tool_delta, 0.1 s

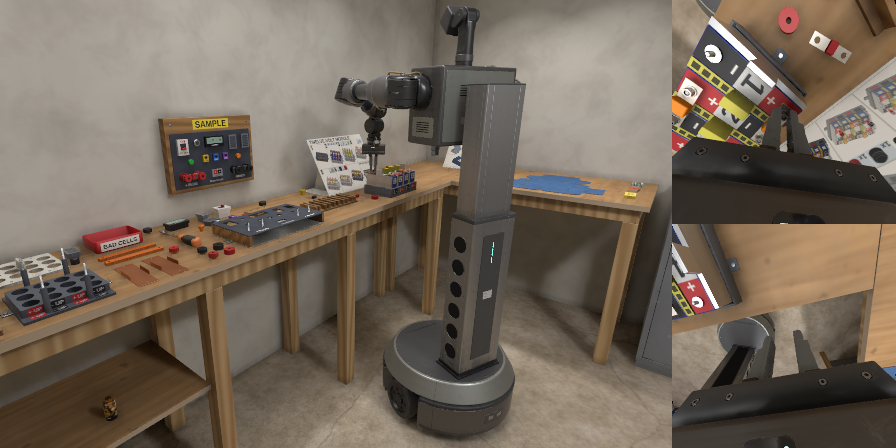R 516 288 2124, 0 100 0, 64 0 77, 27. L 184 346 2004, 0 100 0, -99 0 17, 10. Base. Camera 1321, 0 30 95, 100 0 0

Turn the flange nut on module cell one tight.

R500500500 L500499500501500499490 B500500500
